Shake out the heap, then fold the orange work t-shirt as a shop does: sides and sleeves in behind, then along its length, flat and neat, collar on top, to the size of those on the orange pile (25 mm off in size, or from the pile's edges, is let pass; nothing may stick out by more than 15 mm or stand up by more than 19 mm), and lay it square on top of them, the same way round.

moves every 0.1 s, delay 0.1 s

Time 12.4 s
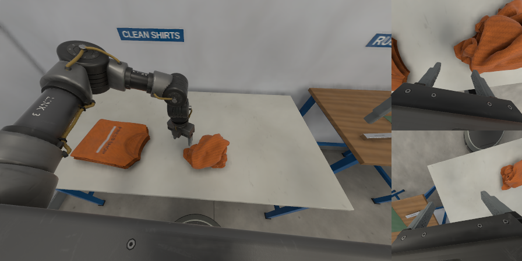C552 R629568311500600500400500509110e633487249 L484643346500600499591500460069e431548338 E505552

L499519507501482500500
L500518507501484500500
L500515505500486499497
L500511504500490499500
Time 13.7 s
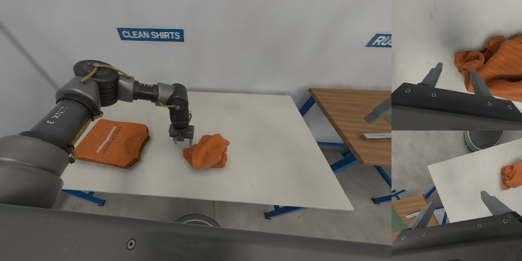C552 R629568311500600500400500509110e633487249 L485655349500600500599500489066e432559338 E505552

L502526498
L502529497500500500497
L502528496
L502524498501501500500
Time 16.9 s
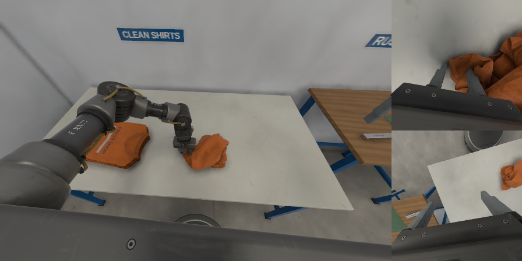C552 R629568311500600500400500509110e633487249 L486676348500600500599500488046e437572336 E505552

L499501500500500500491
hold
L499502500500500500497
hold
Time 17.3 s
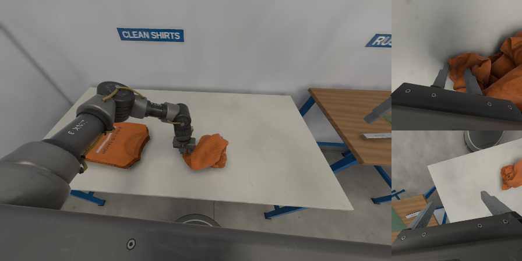C552 R629568311500600500400500509110e633487249 L486676348500600500599500488034e437572336 E505552

L499502500500499501493
hold
L499501500500500501490
L498502500
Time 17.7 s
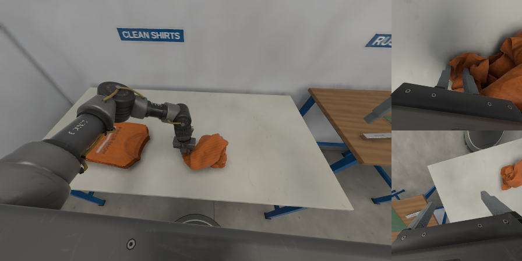C552 R629568311500600500400500509110e633487249 L486676348500600500599500489021e437572336 E505552

hold
hold
L499502500500500500491
hold
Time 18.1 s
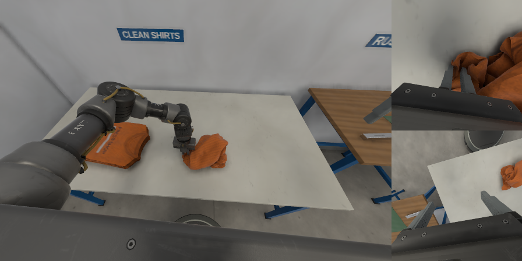C552 R629568311500600500400500509110e633487249 L486676348500600500599500488011e437572336 E505552

L499502500500500500495
hold
hold
L499502500500500501500
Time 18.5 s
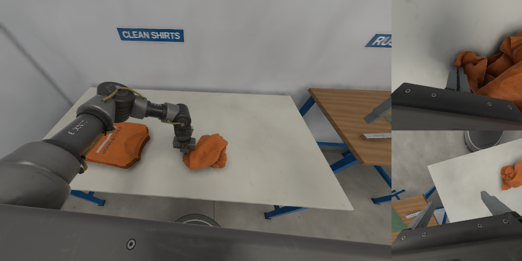C552 R629568311500600500400500509110e633487249 L486676348500600500599500488003e437573336 E505552

hold
hold
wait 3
R500499500 L499501500
R500494500e500494500 L499496500e500495500
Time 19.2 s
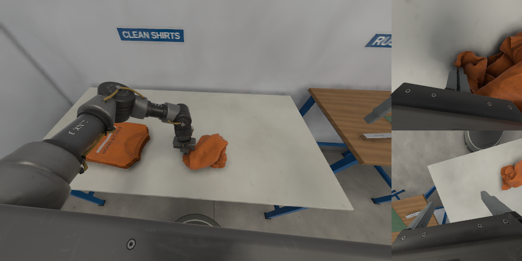C552 R629568311500600500400500509110e633487249 L486676348500600500599500488003e437572336 E505552

R500486501e500486500 L499489500e500488500
R499479501e500479500 L499480500e500480500
R499474499e499476500 L499474500e499475501
R499472499e498475499 L499471500e498473501
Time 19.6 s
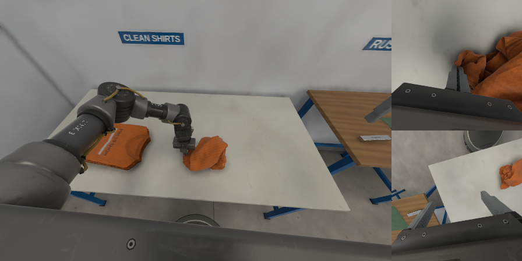C552 R629567311500600500400500509110e633486248 L486676348500600500599500488003e437572336 E505552

R500475499e499477500 L500475500e499476500
R500478500e500478500 L500478500e500478500
R500480500e501479500 L501479500e501479500
R500479501e500478500 L500478500e500478500
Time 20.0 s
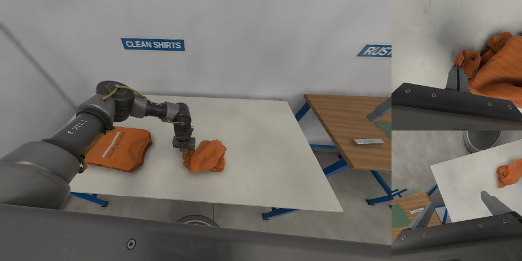C552 R629567311500600500400500509110e633486248 L486675348500600500599500488003e437572336 E505552

R500479500e500479500 L500479500e500479500
R500479499e500479500 L500479500e500479500
R499482499e502480500 L500482500e501481500
R499488500e503484501 L500488500e501485499
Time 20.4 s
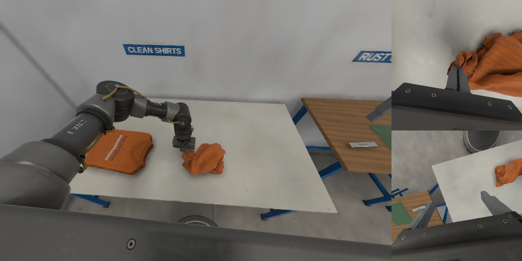C552 R629567311500600500400500509110e633486248 L486675348500600500599500488003e437572336 E505552

L500495500
R501499500
hold
hold
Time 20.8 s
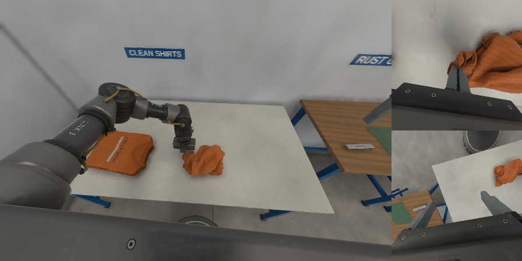C552 R629569311500600500400500509110e633487248 L486677348500600500599500488003e437573336 E505552

hold
hold
hold
hold
L501492500501500500500
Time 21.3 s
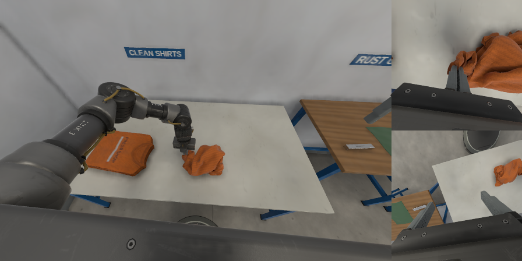C552 R629568311500600500400500509110e633487249 L486677348500600500599500488003e437573336 E505552

L502484500503500500500
L504473501504500500500
L506465500505499499500
L508456501506499499500
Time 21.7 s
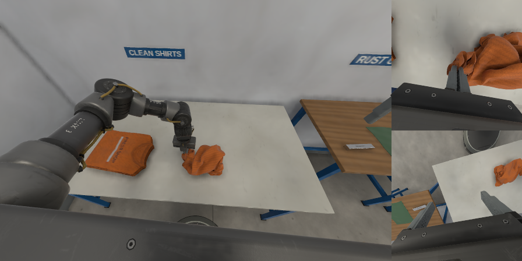C552 R629568311500600500400500509110e633487248 L487669348500600505599501489003e436566337 E505552

L508451502507499500500
L508449503508499500500
L509448503508499499500e504462502
L508449503508499499500e507455500
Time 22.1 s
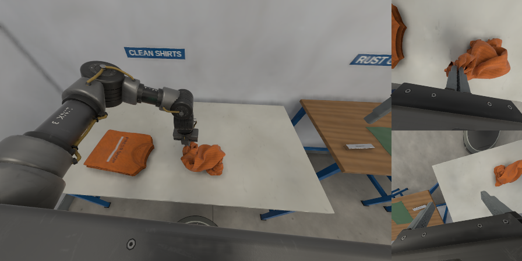C552 R629568311500600500400500509110e633487249 L490649349501599516600500490003e435552338 E505552

L508448503508500499500e509448497
L507448502507500500500e510448494
L507449502507499500500e511447490
L507447504508499499500e509449488
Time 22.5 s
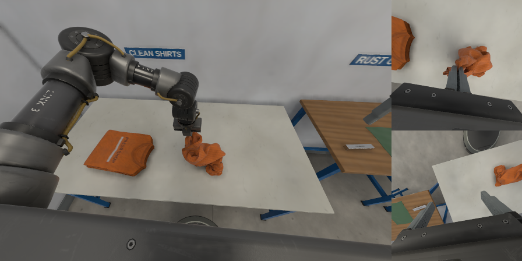C552 R629568311500600500400500509110e633487248 L494628350502596526600500491003e439531336 E505552

L507448504508499499500e506455487
R499500500 L507447505509501499500e505454484
L507448506511502499500e505452480
L508447507512503498500e503455479
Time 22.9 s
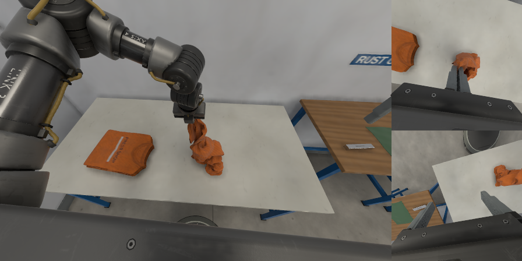C552 R629568311500600500400500509110e633487249 L497606352504592539600500491003e441511329 E505552

L508447507512503498500e499463480
L508446508512504498500e497467481
L508447509512504498500e496470481
L508446511512503498500e496471480
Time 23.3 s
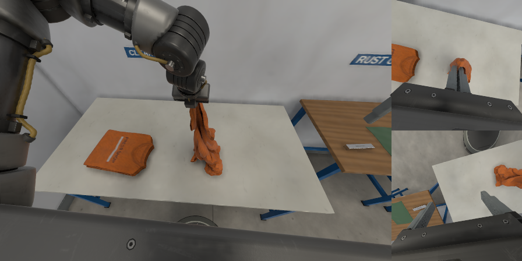C552 R629568311500600500400500509110e633487249 L500584355509584553599499486003e440497321 E505552

L507447511512503498500e497468475
L507447510512503498500e497465471
L507446509512504498500e495469472
L506446509513504498500
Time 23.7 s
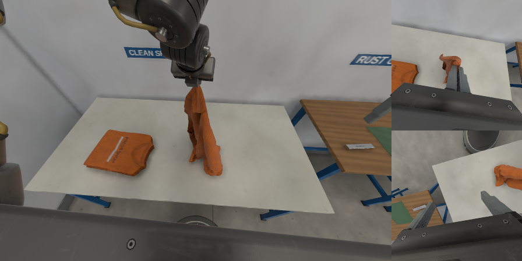C552 R629568311500600500400500509110e633487248 L503563359514574566598499481003e439484311 E505552

L505445509513503498500
L503446509512503498500
L502446509512504498500
L502445508512504497500e487485481
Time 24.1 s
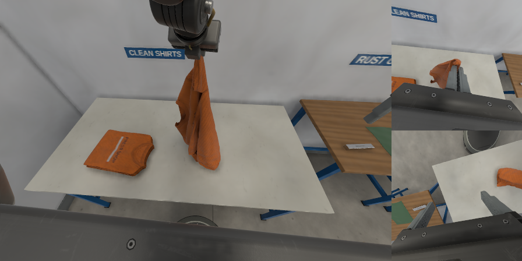C552 R629568311500600500400500509110e633487249 L505540363519561577597500476003e434477303 E505552

L502444506513504496500
L502444505513504495500
L502445505513504495500e484496492
L501445506513504496500e486496492
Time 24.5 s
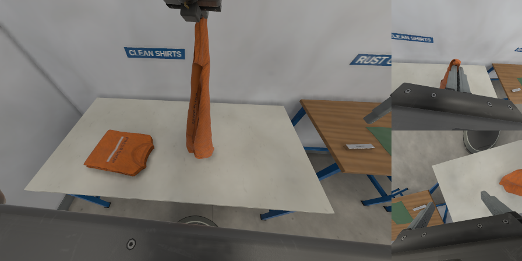C552 R629568311500600500400500509110e633487249 L506518366526546585596499471003e428473297 E505552

L501445506513504496500e486495490
L501445505513504495500
L501444504513504495500
L502443503514504495500
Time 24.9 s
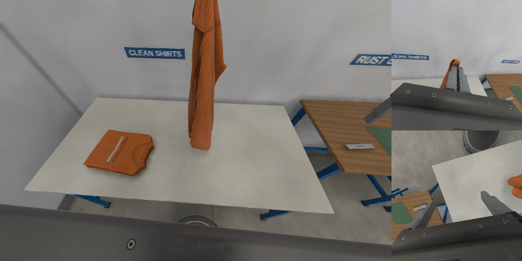C552 R629568311500600500400500509110e633487248 L507496368533529590594499466003e423471293 E505552

L502445503513504495500
L501450502512504496500e492497493
L500457502510503496500e493497493
L500467501508503497500
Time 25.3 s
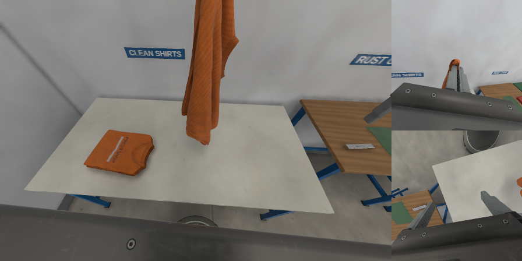C552 R629568311500600500400500509110e633487249 L507474369539511591592500461003e420470291 E505552

L501476501506502498500
L500487501
L500496500
hold
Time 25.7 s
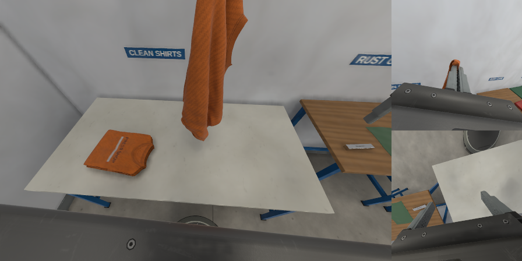C552 R629568311500600500400500509110e633487249 L507466370541504591591500459003e420470291 E505552

hold
hold
hold
hold
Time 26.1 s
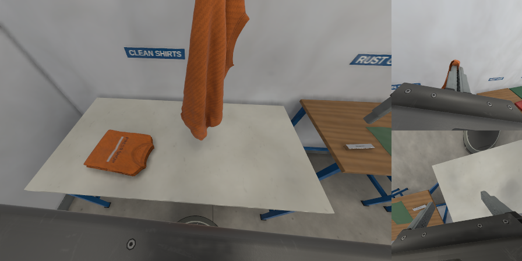C552 R629568311500600500400500509110e633487249 L507466370541504591591500459003e419470290 E505552

hold
hold
hold
hold
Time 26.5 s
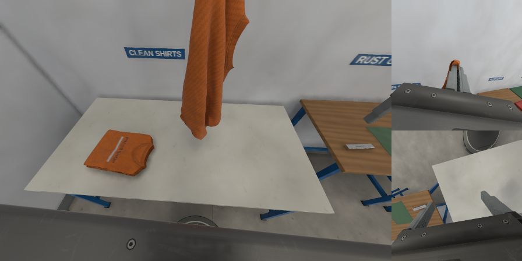C552 R629568311500600500400500509110e633487249 L507466370541504591591500459003e419470290 E505552

hold
hold
hold
hold
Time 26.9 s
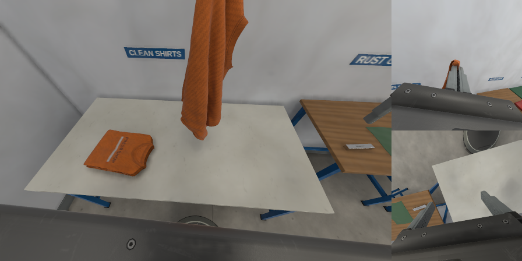C552 R629568311500600500400500509110e633487249 L507466370541504591591500459003e419470290 E505552

hold
hold
hold
hold
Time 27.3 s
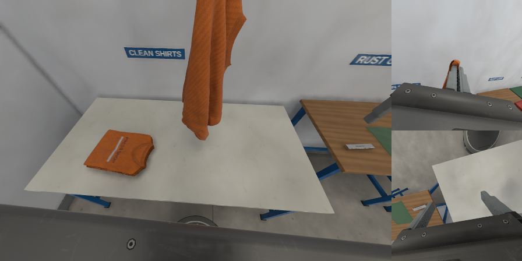C552 R629568311500600500400500509110e633487249 L507466370541504591591500459003e419470290 E505552

hold
hold
hold
hold
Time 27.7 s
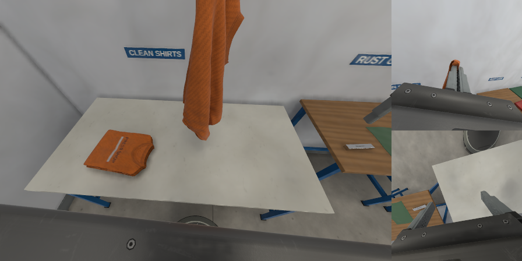C552 R629568311500600500400500509110e633487249 L507466370541504591591500459003e419470290 E505552

hold
hold
hold
hold
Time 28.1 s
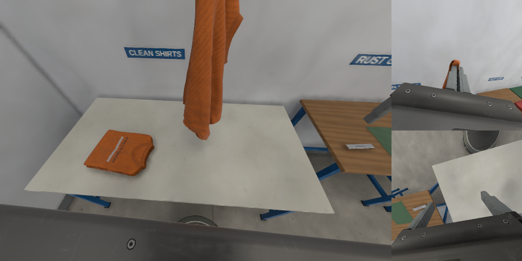C552 R629568311500600500400500509110e633487249 L507466370541504591591500459003e419470290 E505552

hold
hold
hold
hold
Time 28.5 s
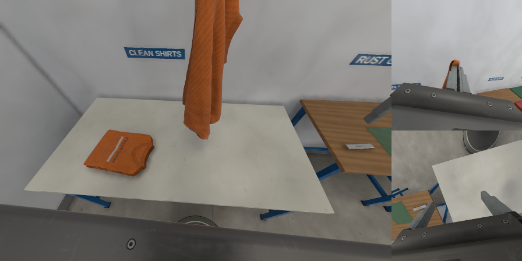C552 R629568311500600500400500509110e633487249 L507466370541504591591500459003e419470290 E505552

hold
E499493
E496471
E492443
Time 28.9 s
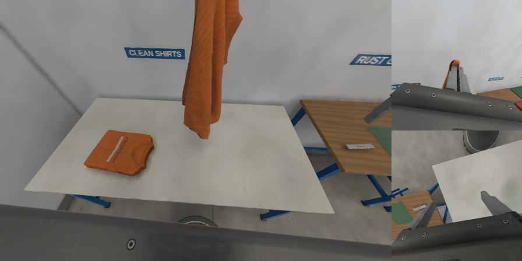C551 R629569311500600500400500509110e633487249 L507466369541504591591500459003e419471290 E505551

E489421
E489420
E492441
hold
